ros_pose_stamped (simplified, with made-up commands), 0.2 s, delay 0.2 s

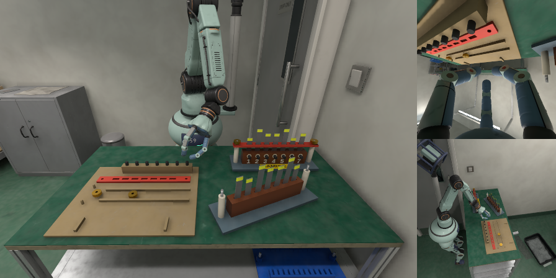R 452 -2 124, 61 -44 -66, 75 58 30, 24, tips 0 -20 147, 17 10 147, -17 10 147. Base. Camera 1039 66 493, -88 1 -47, 1 100 0
pose: {position: {x: 0.4524, y: -0.0024, z: 0.1239}, orientation: {x: 0.455, y: 0.790, z: -0.042, w: 0.408}}
gripper: {position: 0.0237}
thumb: {thumb_x: 0.0000, thumb_y: -0.0200, thumb_z: 0.1467}
index: {index_x: 0.0169, index_y: 0.0101, index_z: 0.1465}
middle: {middle_x: -0.0172, middle_y: 0.0100, middle_z: 0.1466}
base: {forward: 0.0000, left: 0.0000, turn_left: 0.000}

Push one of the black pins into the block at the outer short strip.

pose: {position: {x: 0.4260, y: -0.0106, z: 0.1172}, orientation: {x: 0.554, y: 0.698, z: -0.093, w: 0.444}}
gripper: {position: 0.0240}
thumb: {thumb_x: 0.0000, thumb_y: -0.0198, thumb_z: 0.1470}
index: {index_x: 0.0171, index_y: 0.0103, index_z: 0.1466}
middle: {middle_x: -0.0168, middle_y: 0.0096, middle_z: 0.1468}
